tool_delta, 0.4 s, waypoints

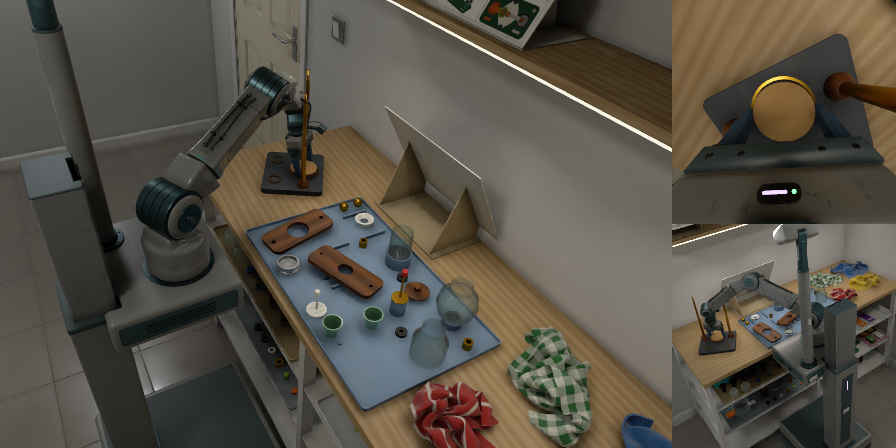R -44 981 1520, 16 98 -6, -34 -1 -94, 87. Base. Camera 1024, 4 63 78, 100 -7 0

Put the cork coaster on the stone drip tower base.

R500500506500500500494 B500500500
